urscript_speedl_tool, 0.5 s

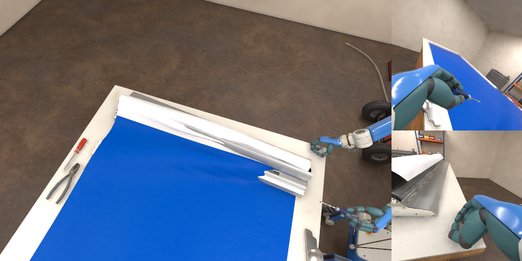R 654 1164 584, -42 82 -39, -69 0 73, 0, tips 18 37 106, 19 56 108, 6 43 74. L 584 917 226, -86 34 39, 41 0 91, 7, tips 14 -36 124, 23 -58 125, 6 -58 125. Base. Camera 1161, 3 85 52, 100 -4 0

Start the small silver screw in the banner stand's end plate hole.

speedl(in_tool([0.000, 0.000, 0.000, 0.00, 0.00, 0.00]), a=5) # right
rq_move(255) # right
set_thumb([0.000, 0.002, -0.002]) # right
set_index([0.000, 0.000, -0.002]) # right
set_middle([0.000, 0.000, -0.006]) # right
speedl(in_tool([0.000, 0.000, 0.000, 0.00, 0.00, 0.00]), a=5) # left
rq_move(255) # left
set_thumb([0.002, -0.001, 0.000]) # left
set_index([0.000, 0.000, 0.000]) # left
set_middle([0.000, 0.000, 0.000]) # left
set_base([0.000, 0.000, 0.000])
